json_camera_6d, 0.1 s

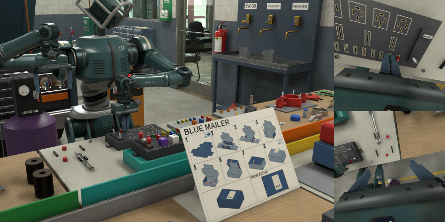R -430 -90 1352, 0 96 29, -84 16 -52, 110. L -183 77 1574, 1 96 28, -84 16 -52, 4. Base. Camera 1431, 0 -96 -29
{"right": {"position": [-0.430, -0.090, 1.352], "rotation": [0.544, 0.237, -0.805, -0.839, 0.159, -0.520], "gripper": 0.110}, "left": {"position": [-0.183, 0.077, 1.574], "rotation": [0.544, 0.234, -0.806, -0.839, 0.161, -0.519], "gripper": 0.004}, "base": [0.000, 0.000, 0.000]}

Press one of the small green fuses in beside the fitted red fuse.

{"right": {"position": [-0.430, -0.090, 1.352], "rotation": [0.544, 0.237, -0.805, -0.839, 0.158, -0.520], "gripper": 0.110}, "left": {"position": [-0.183, 0.077, 1.574], "rotation": [0.544, 0.234, -0.806, -0.839, 0.161, -0.520], "gripper": 0.000}, "base": [0.000, 0.000, 0.000]}
